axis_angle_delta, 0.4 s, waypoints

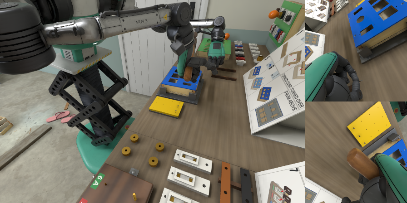R 599 -68 940, 81 32 -49, -54 6 -84, 16, tips 21 10 121, 21 41 63, 5 39 64, -10 33 62, -20 30 66. L 601 229 835, 0 0 -100, -15 99 0, 0, tips 17 -40 107, 19 -50 108, 6 -44 69, -10 -41 61, -21 -40 56. Base. Camera 606 -530 1185, -31 72 -62, 92 39 -2

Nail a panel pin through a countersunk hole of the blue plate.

right position: -0.1 0.2 0.1; rotation: 0.97 0.24 0.00 1.8; gripper: 1.6; thumb: 0.0 0.0 0.0; index: 0.0 0.0 -0.1; middle: 0.0 0.2 -0.4; ring: -0.1 0.2 -0.7; little: 0.2 0.0 0.0
left position: -0.9 -0.2 3.3; rotation: -0.06 -0.92 -0.38 2.0; thumb: 0.0 -0.2 -0.1; index: 0.0 0.2 -0.1; middle: 0.0 0.0 0.0; ring: 0.0 0.0 0.0; little: 0.1 0.1 0.0
base: 0.0 0.0 0.0
